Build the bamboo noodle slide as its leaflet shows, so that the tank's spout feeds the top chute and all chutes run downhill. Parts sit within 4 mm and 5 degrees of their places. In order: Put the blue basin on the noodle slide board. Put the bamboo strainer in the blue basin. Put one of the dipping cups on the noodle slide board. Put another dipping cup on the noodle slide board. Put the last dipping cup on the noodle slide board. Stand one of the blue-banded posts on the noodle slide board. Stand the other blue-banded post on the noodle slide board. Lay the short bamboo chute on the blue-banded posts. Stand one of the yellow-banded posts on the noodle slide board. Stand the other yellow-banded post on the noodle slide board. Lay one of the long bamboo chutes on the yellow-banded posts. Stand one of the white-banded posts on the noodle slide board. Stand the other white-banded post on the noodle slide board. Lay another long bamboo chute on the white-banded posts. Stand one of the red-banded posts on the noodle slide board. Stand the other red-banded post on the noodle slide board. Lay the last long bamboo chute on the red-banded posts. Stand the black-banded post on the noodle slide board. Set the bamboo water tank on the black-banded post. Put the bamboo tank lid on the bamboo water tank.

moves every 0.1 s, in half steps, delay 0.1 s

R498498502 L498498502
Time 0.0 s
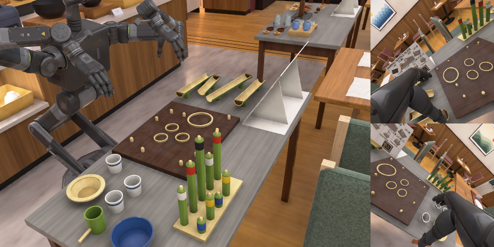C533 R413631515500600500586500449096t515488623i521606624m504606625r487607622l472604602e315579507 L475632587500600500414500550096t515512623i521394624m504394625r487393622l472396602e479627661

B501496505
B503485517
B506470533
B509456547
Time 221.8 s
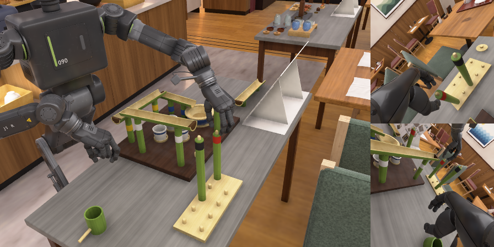C533 R427657446500600500600500505037t515521625i524572626m506573625r490541566l478539559e326621430 L517645462500600500436500577037t515479624i524428625m506427625r490460566l479461560e493618557

L498506502e503498504
L496514503
L496524503
L498530502t500498500i499502500m500502500
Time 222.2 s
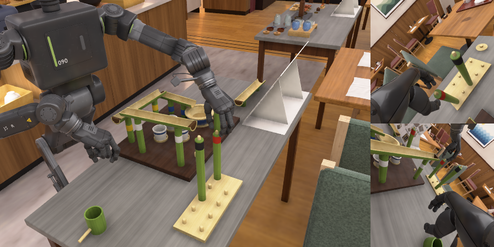C533 R427658446500600500600500505037t515521625i524572626m506573625r490541566l478539559e326621430 L516648462500600500436500577037t515479624i524428625m506427625r490460566l479461560e493618558

L500530502t500496500i499504500m500505500
L500520502i500504500
L498510502t500497500i500504500m500505500
Lt500497500i500504500m500505500
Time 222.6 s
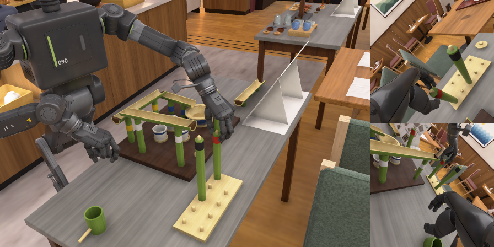C533 R427657446500600500600500505037t515521625i524572626m506573625r490541566l478539559e326621430 L517653462500600500436500577028t515475624i524432625m506432625r490460566l479461560e492620558

Lt500497500i500504500m500505500
Lt500497500i500504500m500505500
Lt500497500i500504500m500505500
Lt500501500i500499500m500505500
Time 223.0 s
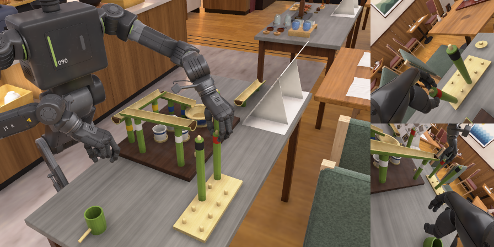C533 R427657446500600500600500505037t515521625i524572626m506573625r490541566l478539559e326621430 L516653462500600500436500577021t515473624i524436625m506438625r490460566l479461560e492620558

Lt500497499i500501499m500501499
Lt501490498i499503499m500502498r500499498l500500498
Lt501487497i499505499m500503498r500500497
L498494502t501489497r500500497l501500497
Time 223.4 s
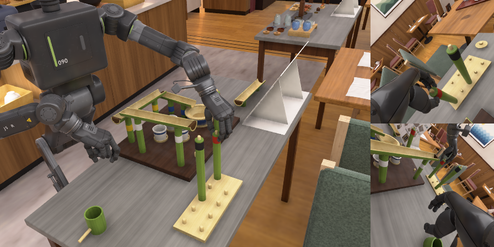C533 R427658446500600500600500505037t515521625i524572626m506573625r490541566l478539559e326621430 L517653462500600500436500577019t516471624i523436625m506438625r490460565l479461558e492620558

L498476502t500490498i499507499m500505499r500500497
L499454504m500505498r500500497l501499498
L502434524i499507498r500500497l500500498
L500430549t501488497m500505498r500500497l500500498
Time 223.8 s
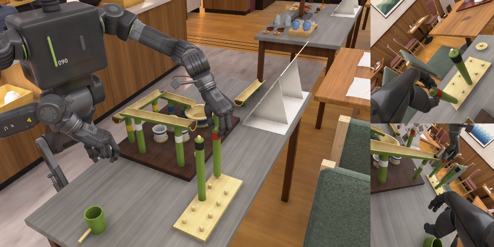C533 R427658446500600500600500505037t515521625i524572626m506573625r490541566l478539559e326621430 L516646463500600500436500577019t515472624i523437626m506439625r490460561l479460555e494618558

L490442583t501487496i499507498m500505498l500500498
L476462606t502485496m500506498r500499497l500499498
L454484611i499508498l500499498e512500603
L437496602r500499498l500499498e505500597
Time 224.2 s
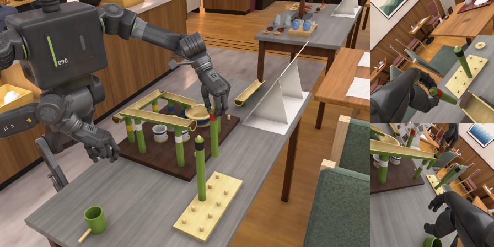C533 R427657446500600500600500505037t515521625i524572626m506573625r490541566l478539559e326621430 L513638481500600499436501577018t515471624i524436626m506439625r490459558l478459553e497616574

L426510576t501486496r500499498
L430522553
L448530527
L468532514i499508497r500498499l500499500
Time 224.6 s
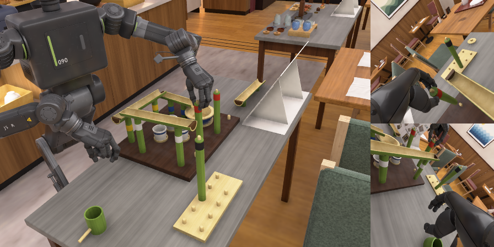C533 R427657446500600500600500505037t515521625i524572626m506573625r490541566l478539559e326621430 L500641492500600500436500577018t515471624i524436626m506439625r490458556l478459551e496618585

L487522504
hold
hold
hold
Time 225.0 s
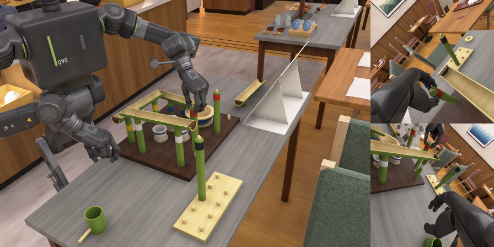C533 R427657446500600500600500505037t515521625i524572626m506573625r490541566l478539559e326621430 L499645493500600500436500577018t515471624i524437625m506439625r490457556l478458551e495619586

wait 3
L498498500
L498500500
L498504500
L498508500
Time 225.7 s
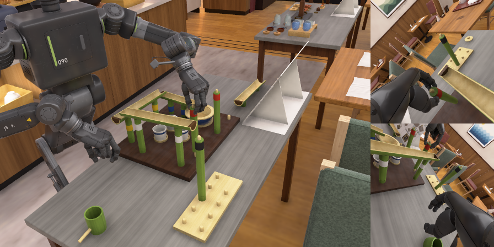C533 R427657446500600500600500505037t515521625i524572626m506573625r490541566l478539559e326621430 L499645492500600500436500577018t515471624i524437625m506439625r490457556l478458551e495620586

L498510500
L498512500
L498512502
L498510502
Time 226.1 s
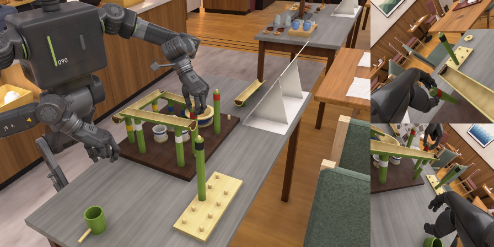C533 R427657446500600500600500505037t515521625i524572626m506573625r490541566l478539559e326621430 L499648492500600500436500577018t515471624i524437625m506439625r490457556l478458551e495621587

L500510502
L500510502
L498510502498500500500
L499510504
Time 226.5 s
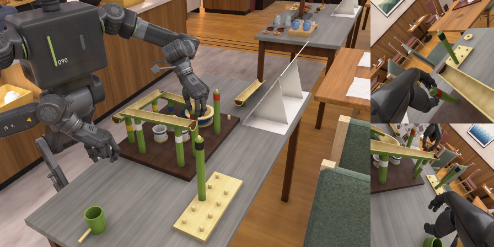C533 R427657446500600500600500505037t515521625i524572626m506573625r490541566l478539559e326621430 L499650492500600500436500577018t515471624i524437625m506439625r490457556l478458551e494622587

L499510504
L499506504
hold
Lt502486496
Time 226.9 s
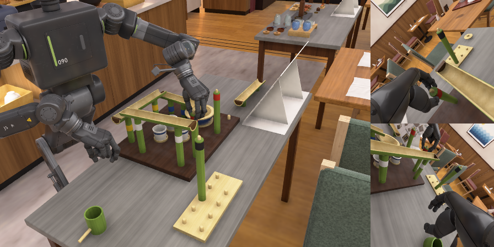C533 R427657446500600500600500505037t515521625i524572626m506573625r490541566l478539559e326621430 L499651493500600499436500577018t515471624i524437625m506439625r490457556l478458551e494622589

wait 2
Lt501493498i499504499m500503499
Lt499500500i500501500m500500501
Lt500501500i500499500m500499500
Lt500501500i500498500m500498500
Lt500501500i500497500m500498499
Lt500502500m500497500
Lm500498500
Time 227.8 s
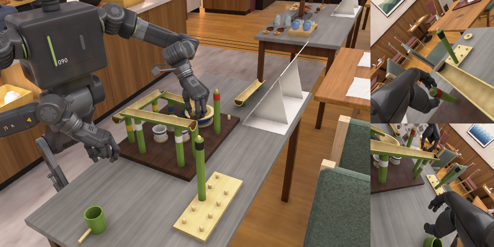C533 R427657446500600500600500505037t515521625i524572626m506573625r490541566l478539559e326621430 L499651493500600499436500577023t515473624i524434625m506437625r490457556l478458551e494622589

Lt501500500m500496500r500502504l501502502
Lt500499500l500501503
Lr500502507l501502505
L498484500t500505500i499495500m500494500l500501504
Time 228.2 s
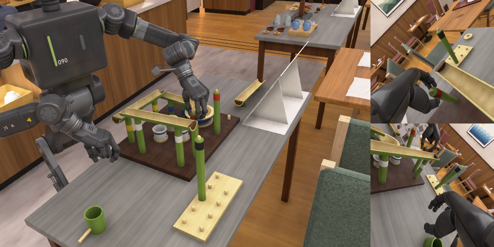C533 R427657446500600500600500505037t515521625i524572626m506573625r490541566l478539559e326621430 L499651493500600499436500577026t515474624i524433625m506432625r490459560l478460554e494622589

L498460500i499494500l500500502
L510432510r500500502l500500502
L531414529r500500502
L556416555t500504500i500496500m500496500
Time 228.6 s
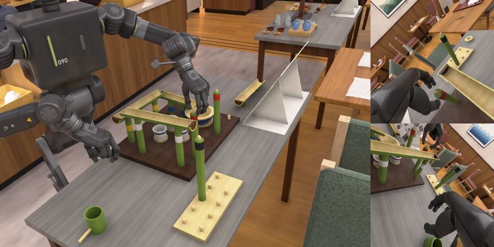C533 R427658446500600500600500505037t515521625i524572626m506573625r490541566l478539559e326621430 L501641495500600499436500577037t515479624i523427625m506427625r490459564l478460558e496618589

L576436578498498500500t500510500i500491500m500491500r500500502l500500501
L590462596498496500500t500512500i500489500m500489500e495446600
L595484603498492500500m500492500e486446608
L593498606500492500500i500496500l501501501
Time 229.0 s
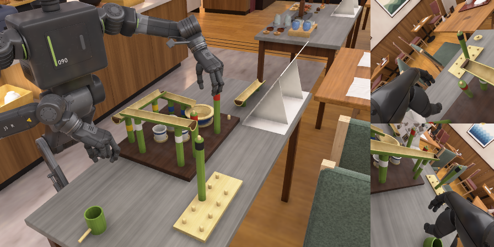C533 R427658446500600500600500505037t515521625i524572626m506573625r490541566l478539559e326621430 L517633511500600498434501575059t515490624i523416625m506416625r490460566l478460559e496608606

L591508606500490502500
L588516609498490502500
L586522607498490500500
L580528608498490500500
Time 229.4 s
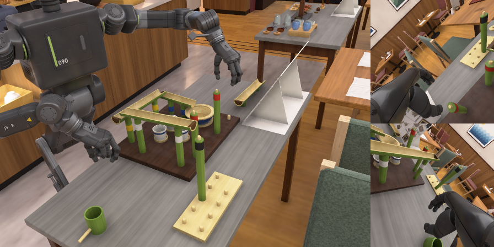C533 R427657446500600500600500505037t515521625i524572626m506573625r490541566l478539559e326621430 L534636531498600497430501571061t515491624i523415625m506415625r490460566l479461560e490598623

L578532610498490500500
L574540611498490502500
L570544612500490500500
L566548610500490500500
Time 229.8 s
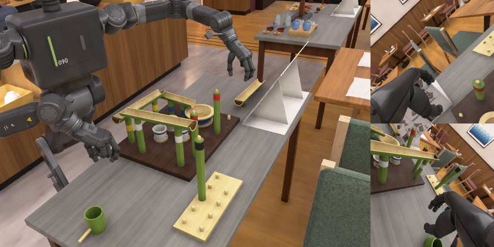C533 R427657446500600500600500505037t515521625i524572626m506573625r490541566l478539559e326621430 L549643552497600496425501566061t515491624i523415625m506415625r490460566l479461560e484587632

L559550607500490500500
L555552604498492500500
L548554601500492500500
L544558602500490500500
